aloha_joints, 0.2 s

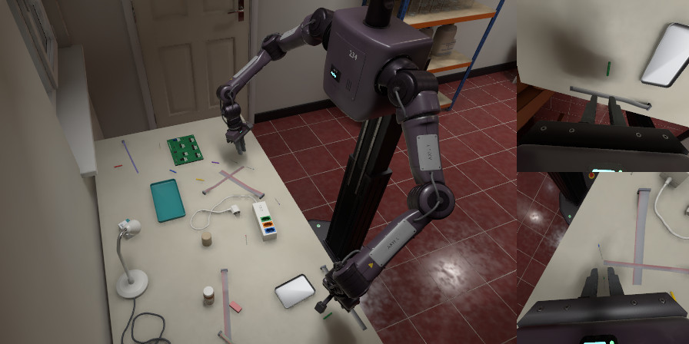R joints 20 54 -50 75 -66 -13 -33, 351 -338 95, -15 21 -97, 82 57 0, 18. L joints 12 51 -27 60 -77 -29 -93, 319 462 96, -26 -5 -97, 23 -97 -1, 21. Torso joints 945. Base. Camera 803 829 1178, -30 -65 -70, -92 39 4
[0.207, 0.897, -0.466, 1.050, -1.342, -0.501, -1.619, 0.19, 0.357, 0.951, -0.879, 1.311, -1.146, -0.229, -0.575, 0.16, 0.945, 0.000, 0.000, 0.000]

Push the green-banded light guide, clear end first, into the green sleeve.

[0.198, 0.902, -0.462, 1.060, -1.339, -0.498, -1.616, 0.19, 0.351, 0.956, -0.878, 1.321, -1.143, -0.230, -0.572, 0.16, 0.945, 0.016, 0.001, -0.022]
